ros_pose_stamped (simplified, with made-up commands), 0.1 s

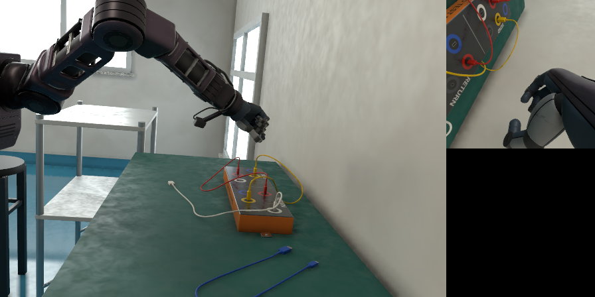R 183 -663 209, -13 -74 -66, 98 -18 0, 16, tips 14 19 91, 14 59 92, 5 36 62, -8 34 56, -18 32 50. Base. Camera -795 -643 376, 98 8 -20, 10 -99 9
pose: {position: {x: 0.1830, y: -0.6634, z: 0.2092}, orientation: {x: 0.700, y: 0.585, z: -0.314, w: 0.265}}
gripper: {position: 0.0161}
thumb: {thumb_x: 0.0143, thumb_y: 0.0192, thumb_z: 0.0905}
index: {index_x: 0.0143, index_y: 0.0595, index_z: 0.0917}
middle: {middle_x: 0.0053, middle_y: 0.0364, middle_z: 0.0622}
ring: {ring_x: -0.0080, ring_y: 0.0335, ring_z: 0.0556}
little: {little_x: -0.0179, little_y: 0.0325, little_z: 0.0498}
base: {forward: 0.0000, left: 0.0000, turn_left: 0.000}

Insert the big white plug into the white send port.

pose: {position: {x: 0.2092, y: -0.6300, z: 0.2053}, orientation: {x: 0.751, y: 0.564, z: -0.274, w: 0.208}}
gripper: {position: 0.0159}
thumb: {thumb_x: 0.0142, thumb_y: 0.0194, thumb_z: 0.0905}
index: {index_x: 0.0144, index_y: 0.0594, index_z: 0.0917}
middle: {middle_x: 0.0053, middle_y: 0.0364, middle_z: 0.0623}
ring: {ring_x: -0.0081, ring_y: 0.0338, ring_z: 0.0555}
little: {little_x: -0.0178, little_y: 0.0325, little_z: 0.0499}
base: {forward: -0.0001, left: 0.0001, turn_left: 0.000}
